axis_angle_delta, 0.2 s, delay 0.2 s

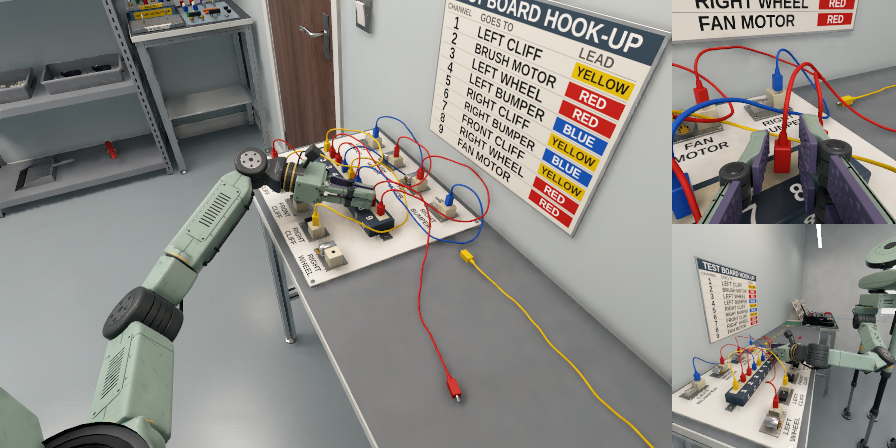R 810 308 69, 68 -70 -23, -72 -70 1, 22. Base. Camera 337 -190 593, 46 59 -66, 77 -64 -4

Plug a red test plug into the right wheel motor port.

position: -3.4 3.6 4.4; rotation: 0.73 0.65 0.22 6.2
base: 0.0 0.0 0.0
